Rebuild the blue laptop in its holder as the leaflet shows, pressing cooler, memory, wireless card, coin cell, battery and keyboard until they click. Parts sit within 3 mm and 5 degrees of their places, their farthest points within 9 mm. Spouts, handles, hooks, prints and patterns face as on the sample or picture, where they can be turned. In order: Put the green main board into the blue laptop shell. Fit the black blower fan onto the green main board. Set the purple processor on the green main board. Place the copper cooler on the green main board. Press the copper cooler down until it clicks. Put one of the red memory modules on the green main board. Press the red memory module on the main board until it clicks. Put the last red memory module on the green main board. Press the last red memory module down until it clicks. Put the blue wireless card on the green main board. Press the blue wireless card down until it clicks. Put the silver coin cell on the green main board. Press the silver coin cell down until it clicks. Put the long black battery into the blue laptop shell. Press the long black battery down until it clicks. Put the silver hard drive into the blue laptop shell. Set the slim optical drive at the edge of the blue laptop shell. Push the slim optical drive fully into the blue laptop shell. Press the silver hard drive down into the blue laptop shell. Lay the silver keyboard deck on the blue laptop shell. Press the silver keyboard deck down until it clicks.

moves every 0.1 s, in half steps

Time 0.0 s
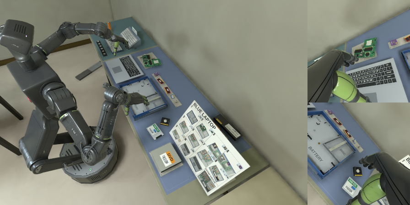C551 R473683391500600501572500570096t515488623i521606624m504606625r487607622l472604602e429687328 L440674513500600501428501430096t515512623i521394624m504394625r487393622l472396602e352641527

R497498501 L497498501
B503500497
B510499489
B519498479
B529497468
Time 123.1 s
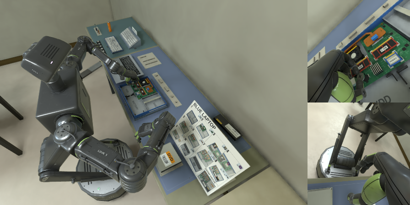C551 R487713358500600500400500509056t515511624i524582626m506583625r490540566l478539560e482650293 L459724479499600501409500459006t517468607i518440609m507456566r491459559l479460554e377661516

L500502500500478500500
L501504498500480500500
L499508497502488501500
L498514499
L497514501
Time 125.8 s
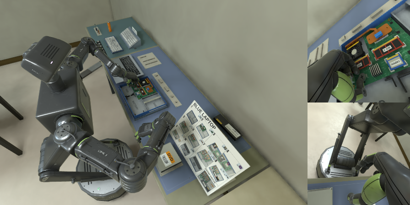C551 R487713358500600500400500509056t515511624i524582626m506583625r490540566l478539560e482650293 L459727479499600501416500446004t518467607i518440608m507457574r490460566l479461559e382663516

Lt499498500
Lt499497500
Lt500500499i500502499m500500499r500500499
L499498497498502499500t500499500i500500499m499500500r500500501
L499498497499512497500t500500499i500502499r500500499
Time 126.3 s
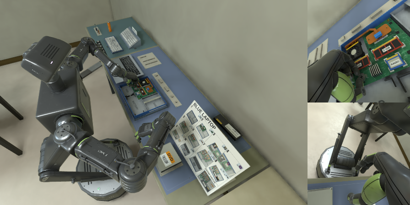C551 R487713358500600500400500509056t515511624i524582626m506583625r490540566l478539560e482650293 L459728479499600500415500447001t517465606i518443607m506457573r490460566l479461559e382663516

L501502498499522497500t500498499i500502499m500500497r500500497l500500498
L499512497498518499500t500501500i500499501m500500501r500499500l500500501
L498520499t500500501r500500501l500500501
L498520499
L497526498t500499501
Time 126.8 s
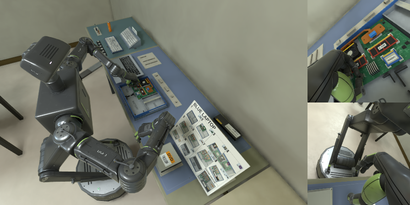C551 R487713357500600500400500509056t515511624i524582626m506583625r490540566l478539560e482650293 L459729479501600500410501456000t517465605i519444606m506457574r490460566l479461560e379663516

L498532499i499497503
L498538499i499499502
L497538501t502498501i500501502m500500497r500500498l500500498
Lr500500497l501500497
Lm500500497
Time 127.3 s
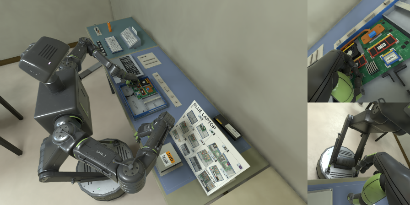C551 R487713357501600500400501509056t515511624i524582626m506583625r490540566l478539560e482650294 L459730478503600500410503456000t516464603i519443604m506457572r490460564l479461558e379663516

L499534502m500500497r500500497l501499497
L497524501
L498512499m500500498r500500498l500500498
L498496499t501501502i499498502m500501500r499500500l501500500e503490502
L497482498t501504503i499494503m500500502r500500502l500500502
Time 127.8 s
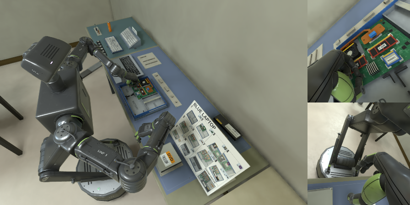C551 R487713358500600500400500509056t515511624i524582626m506583625r490540566l478539560e482650293 L460729479501600500410500456000t518464605i519444606m506457569r490460561l479460555e379662516

L497482498t500507502i498492502l500501503
L497490498i499494501m500500502r500500502
Lm500500502r500500502l500500502
Lm500500502r500500502l500500502
L500496500m500500502r500500502
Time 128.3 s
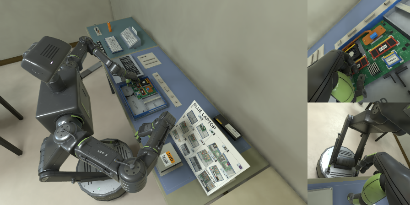C551 R487713358500600500400500509056t515511624i524582626m506583625r490540566l478539560e482650293 L459727479500600500410500456008t517470606i518436608m506457573r490460565l479461559e379661516

L500490500
L498484499
L498482499m500499501
L498478499
L498474499
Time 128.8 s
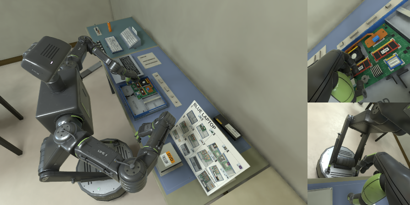C551 R487713358500600500400500509056t515511624i524582626m506583625r490540566l478539560e482650293 L459723479500600500410500456009t517470606i518436608m506456574r490460566l479461560e378660516

L498470499
L499470497
L499472497
L498484499
hold
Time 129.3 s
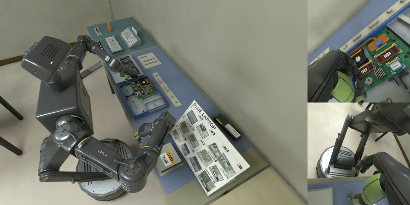C551 R487713358500600500400500509056t515511624i524582626m506583625r490540566l478539560e482650293 L459717479500600500410500456009t517470606i518436608m506456574r490460566l479461560e377659516

hold
hold
B504498498
B513493494
B525486489
B537479485
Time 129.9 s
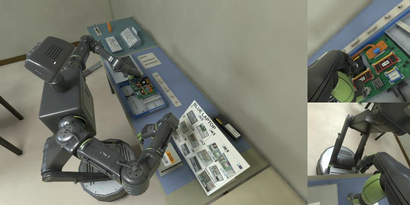C551 R494712354501600500401501511056t515511624i524582626m506583625r490540566l478539560e486650291 L468717476501600500409501458009t517470606i518436608m506456574r490460566l479461560e385659515

B546474481
B550471479
L501498498 B550471479
B546474480
B537479484
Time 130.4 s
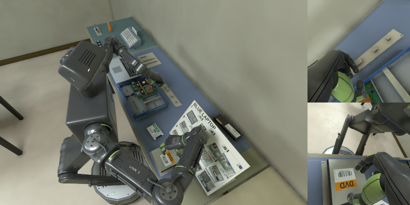C551 R523713339500600500402500519056t515511624i524582626m506583625r490540566l478539560e508650277 L507718462500600500406500465009t517470606i518436608m506456574r490460566l479461560e425659508

B526485488
B513492494
hold
hold
hold
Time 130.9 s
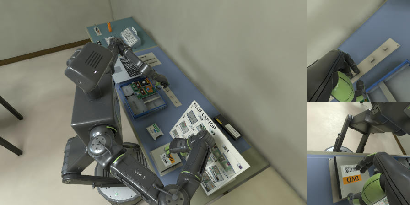C551 R526713335500600500402500520056t515511624i524582626m506583625r490540566l478539560e514649272 L512717459500600500406500466009t517470606i518436608m506456574r490460566l479461560e435659506

hold
hold
hold
hold
hold
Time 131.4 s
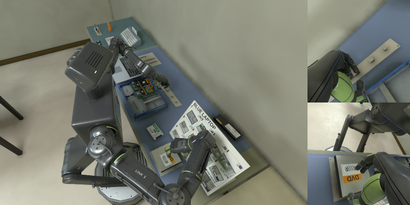C551 R527713336500600500402500520056t515511624i524582626m506583625r490540566l478539560e514650272 L513717459500600500406500466009t517470606i518436608m506456574r490460566l479461560e436659506

hold
hold
Lt500501502i500498503m500500501
Lt501508510i498489512m499500513
Lt501521517i499475517m498484537
Lt500534514i503466512m499460546
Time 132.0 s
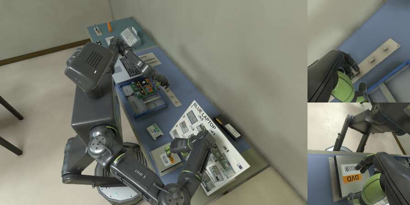C551 R527713336500600500402500520056t515511624i524582626m506583625r490540566l478539560e514650272 L513717459500600500406500466017t518475613i516428617m506457583r490460566l479461560e436659506

Lt500531507i506472504m499439534
Lt498521500i505488500m500458514
Lt497510498i504495499m502475501
Lm502491500
hold
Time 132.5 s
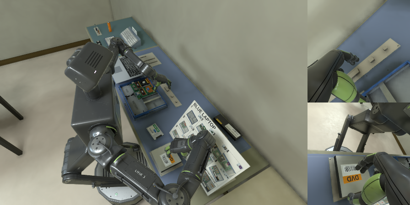C551 R527713336500600500402500520056t515511624i524582626m506583625r490540566l478539560e514650272 L513717459500600500406500466096t516512623i523395624m506396625r490460566l479461560e436659506

hold
hold
hold
L524498492497498498500t500484502i500513501m500510500
L552500487493496496500t500482502i500515501m500512500
L574502482490494493500t500484501i500513500m500511499
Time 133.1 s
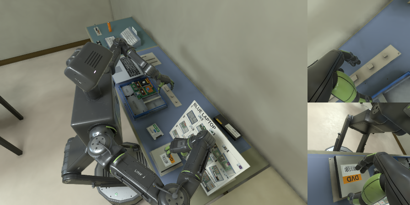C551 R527713336500600500402500520056t515511624i524582626m506583625r490540566l478539560e514650272 L521718457502600496407501464077t515498625i523408625m506404626r490460566l479461560e441659505

L586502478488494492500t500495500i501504500m500511500
L592502477488494492500t500496500i501505500m500510500
L594500478488492492500m500505500
L596500478488492489500t500497500i500501500m500499500
L595500476488492489500t500493500i499502500m500501500r500499498l500499498e565506471
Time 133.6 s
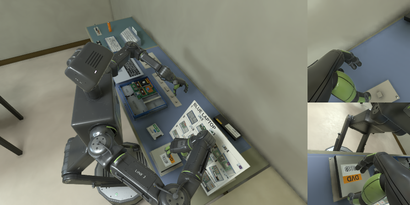C551 R527713336500600500402500520056t515511624i524582626m506583625r490540566l478539560e514650272 L544718451509599486409502459064t515492624i524414625m506413625r490460566l479461560e460663499

L594500478488492489500t500498500r500499500l501500500
L594500478489492488500t500496500i500504500m500505500r500500498l501500498
L596502475489492488500t500503500i501500500m500501500r500500501l500500501
L595502472489492491500i500499500l500500501
L589504463491494492500
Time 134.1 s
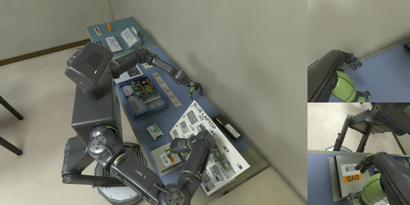C551 R527713336500600500402500520056t515511624i524582626m506583625r490540566l478539560e514650272 L574720443519595476413505451061t515491625i524415625m506415625r490459565l479461559e477666488

L583506452492494490500r500500501
L572508438
L564508425
L557510418
L552512417
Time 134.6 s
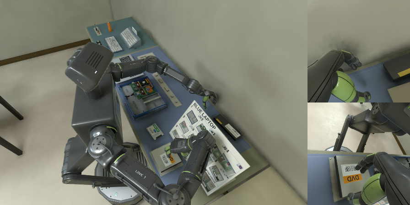C551 R527713335500600500402500520056t515511624i524582626m506583625r490540566l478539560e514649272 L593723424522594473414506450062t515491625i523415625m506415625r490460566l479461560e494670469

L546510423
L539508430
L532506444
L522504459
L512500479
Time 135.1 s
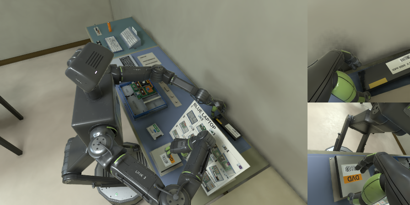C551 R527713335500600500402500520056t515511624i524582626m506583625r490540566l478539560e514649272 L602725409522594473414506450062t515491625i523415625m506415625r490460566l479461560e503671448

hold
hold
hold
L497498501
hold
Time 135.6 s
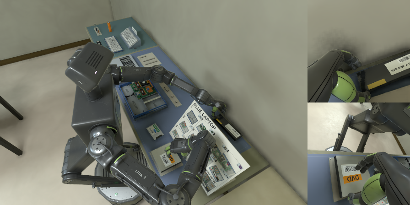C551 R527713335500600500402500520056t515511624i524582626m506583625r490540566l478539560e514649272 L603725408523594474414507449062t515491625i523415625m506415625r490460566l479461560e503671447

L496498499501498498500
L493498496502492497500
L493500493502492497500t500507500i500493500m500493500
L497502493
L501504496t500506500
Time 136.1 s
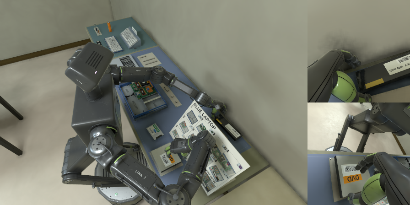C551 R527713335500600500402500520056t515511624i524582626m506583625r490540566l478539560e514650272 L602726406525594476416509446074t515497625i523409625m506409625r490460566l479461560e503672445

L501504496
L499506494
L498510499
L496514502
L496514502
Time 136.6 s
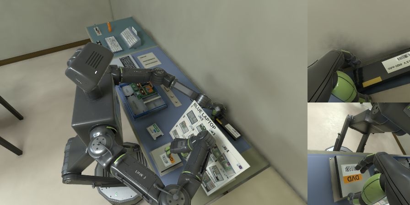C551 R527713335500600500402500520056t515511624i524582626m506583625r490540566l478539560e514649272 L603729405525594476416509446076t515499625i523408625m506408625r490460566l479461560e504673443

L497512501
L497510501
L497506501t500496500i500505500m500505500
hold
L499502502t500495500i500505500m500505500
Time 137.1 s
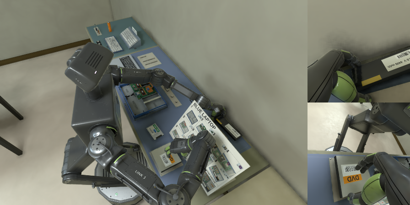C551 R527713335500600500402500520056t515511624i524582626m506583625r490540566l478539560e514649272 L603731405525594476416509446071t515497624i523412625m506411625r490460566l479461560e503674443

L499502502500498500500t500495500i500499500m500499500
L499502502499498502500m500498500
Lt500495500i500498500
L498502503499498502500t499495500
L499502504t499495500
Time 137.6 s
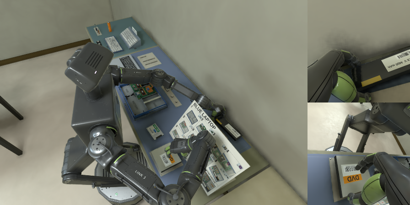C551 R527713335500600500402500520056t515511624i524582626m506583625r490540566l478539560e514650272 L603731405524594475417507445069t516494624i523411625m506410625r490460566l479461560e504674442

L499502504499498502500t499494500
hold
Lt499495500
Lt499495500
Lt499495500
hold
Lt499496500
Lt499496500
Lt499501500
Lt499493499i500504500m500504499r500500499l500500499
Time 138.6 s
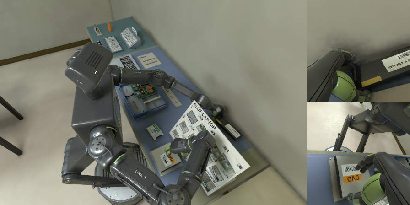C551 R527713335500600500402500520056t515511624i524582626m506583625r490540566l478539560e514650272 L603731405523594474417505445063t516488624i523411625m506410625r490460566l479461560e504674441

Lt500483498i500509500m500509499r500500497l500500498
Lt501472495i499514500m500514498l501500497
Lt501474494i499514499m500514498r500500497
L493498510t502474494i499515499m499515498r500500497l501499497
L483498525i499516498m499516497r500500497
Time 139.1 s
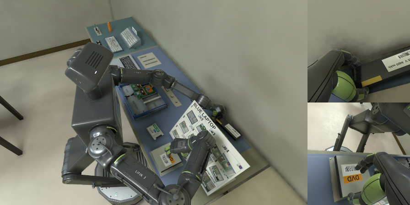C551 R527713335500600500402500520056t515511624i524582626m506583625r490540566l478539560e514650272 L603732406523594475417506445050t516481624i524416626m506415625r490460562l479461556e504675442

L475498546t501474493r500500497l500500498
L465498563m500514498r500500497l500500498
L460498572
L457498572i499514499r500499497l500499498
L457498568
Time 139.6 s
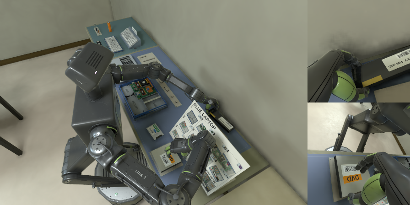C551 R527713336500600500402500520056t515511624i524582626m506583625r490540566l478539560e514649272 L596732419524594475417506444050t517481624i523417625m506416625r491460558l479460553e497674460

L457498568
L456498567500496500500t499473493r499499499l500499499
L451498566500490500500
L447498561500486500500
L444498559500484500500r500498499
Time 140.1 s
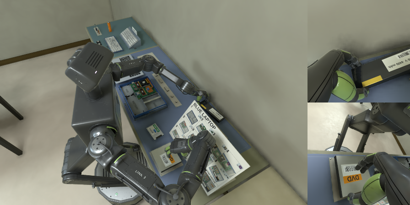C551 R527713335500600500402500520056t515511624i524582626m506583625r490540566l478539560e514650272 L584732437525594476420506440050t516481624i523416626m507416625r490458556l478459551e487673477

L440498551500484500500
L438498543500486500500
L444498535500488500500
L453498527500490500500
L470498516500494500500t500486498i500507500m500507499
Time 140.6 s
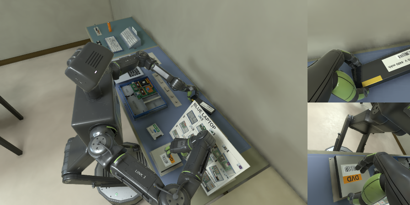C551 R527713336500600500402500520056t515511624i524582626m506583625r490540566l478539560e514650272 L569732449528594479429506430050t516481624i523416626m506416625r490457556l478459551e476673488

L486498507t499500500i500500501m500501500
Lt500502500i500498500m500498500
L498498499500500500500t500504500i500496500m500496500
Lt500515500i500490499m500490500r500501502l500501502
Lt499516500i500490500m500490500r500504504l500501504
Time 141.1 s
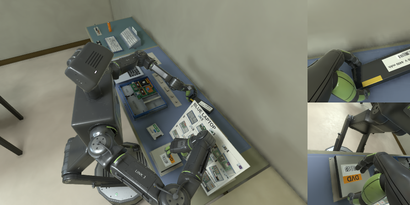C551 R527713336500600500402500520056t515511624i524582626m506583625r490540566l478539560e514650272 L566732451529594480430506429062t516488625i524411626m507411626r490457556l478459552e474673489

Lt499511500i500496500m500496500r500501505l500501503
Lt499503500i500503500m500502500r500501503l501501505
Lr500499504
Ll501501504
Lm500501500r500500503l500500502
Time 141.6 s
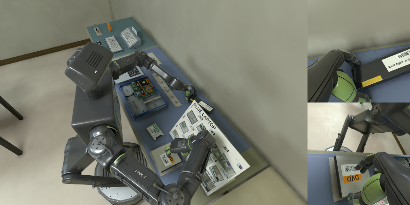C551 R527713336500600500402500520056t515511624i524582626m506583625r490540566l478539560e514650272 L566732450529594480430506429075t515498625i524409626m507408626r490459563l479461558e475673489

hold
Lr500500502l500500501
Lr500501501
Lr500501501
L497498501r500501501
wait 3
L500474500505500503500
L504452493511500509500t500497500i500504500m500505500
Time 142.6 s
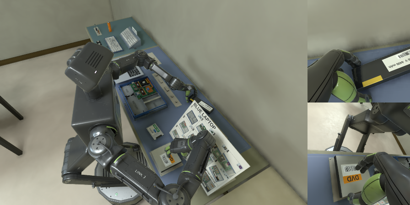C551 R527713336500600500402500520056t515511624i524582626m506583625r490540566l478539560e514650272 L566730451528594481430506429074t515498625i524409626m507408626r490460566l479461560e475672489

L520456477517502514500
L537474462521504516500t500497500i500504500m500505500
L547486454522502517500t500497500i500503500m500503500
L548494453523502515500t500497500
L541496456522502514500t500497500
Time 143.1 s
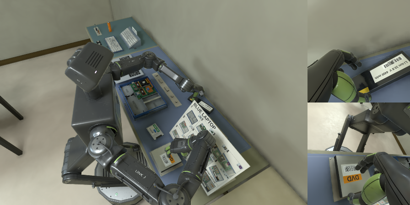C551 R527713336500600500402500520056t515511624i524582626m506583625r490540566l478539560e514650272 L576724442513599499428509431064t515494625i524415626m506415626r490460566l479461560e491667474

L533496464518502512500t500495500i500502500m500504499r500500499l500500499
L518498481t500498500i500501500m500501500r500499500l501500500
Lt500493500i500504500m500504500r500500499l500500499
L498498503501500498500t500501500i500499500m500498500r500500501l501500500
Li500499500
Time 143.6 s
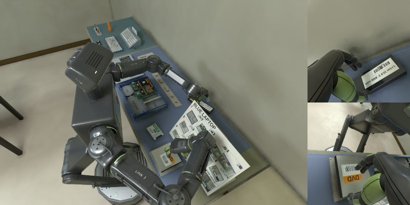C551 R527713335500600500402500520056t515511624i524582626m506583625r490540566l478539560e514650272 L580724437508599507427511433056t515488625i523417626m506418625r490460565l479461559e497666464

L499500502
L499514502500498500500
L498530503
L498532503500498500500
L498524503
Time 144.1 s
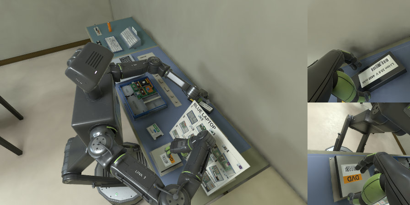C551 R527713335500600500402500520056t515511624i524582626m506583625r490540566l478539560e514650272 L580729438508599508427511432061t515491625i524416626m506415625r490460566l479461559e497669463

hold
L496500502
Lt500496500i500504500m500505500
hold
Lt500496500i500504500m500505500
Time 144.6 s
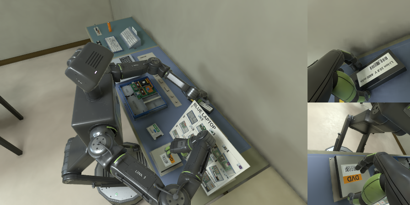C551 R527713335500600500402500520056t515511624i524582626m506583625r490540566l478539560e514650272 L580730438508599508428511432056t515489625i524419626m506419625r490460566l479461559e497669463

Lt500501500i500505500m500505500
Li500505500m500505500
Lt500499500i500501500m500501500
Lt500487499i500504499m500503499r500500498l500500499
Lt501475496i499508498m500508497r500500497l500500497
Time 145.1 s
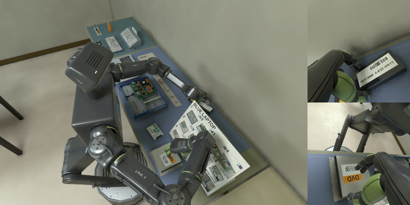C551 R527713335500600500402500520056t515511624i524582626m506583625r490540566l478539560e514650272 L580730438508599508428511432052t515489625i524422625m506421625r490460565l479461559e497669463

Lt502469494i499513498m499513497
Lt502471494m499513497r500500497l500500497
Lt502470493i499516497m499516496r500500497
Lr500500497l501499498
Lt502471494r500500497l501499498
R497498501500502500500
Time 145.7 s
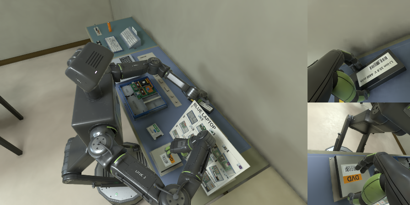C551 R527713335500600500402500520056t515511624i524582626m506583625r490540566l478539560e514650272 L580730438508599508428511432050t515487624i524422625m506422625r491460560l479460554e497669463

R498498496500516500500 L497490501r500499497l500500498
R498498492500530500500 L498482499
R499498490500536500500 L498472499t502470493m500515496l500500498
R499498490500536500500 L498466499
R499498490500536500500 L499466502r499499499l500499499
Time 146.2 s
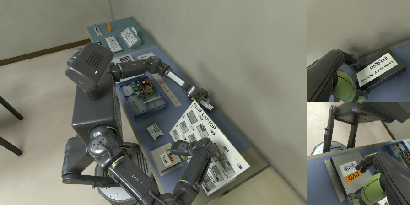C551 R527713333500600500412500547056t515511624i524582626m506583625r490540566l478539560e509651266 L580726438508599508428511432050t515487624i524422625m507422625r491459557l479460552e497667464

R499498490500536500500 L496468502500498500500
R499498490500536500500e475496476 L493458503500486500500
R499498490500536500500 L488448504500472500500r500499499l500499499
R499496490500536500500 L473452508500466500500
R498498492500536500500 L457464517500464500500
